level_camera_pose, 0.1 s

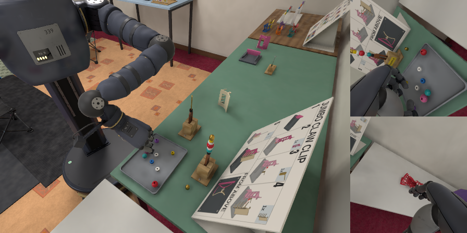R -458 200 176, 0 100 0, 63 0 -77, 96, tips 15 -12 123, 21 106 124, 4 106 125, -13 107 122, -28 104 102. L -117 511 376, 11 92 38, -84 -12 53, 13, tips 17 -27 106, 17 -67 108, 6 -44 74, -10 -40 66, -21 -39 59. Base. Camera 584, -1 70 71, 100 1 0
R386550294500600500563500423096t500500500i500500500m500500500r500500500l500500500 L471628344511592538416488553013t500500500i500500500m500500500r500500500l500500500 B500500500

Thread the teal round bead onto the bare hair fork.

L471630345511588547409490540014r500500499
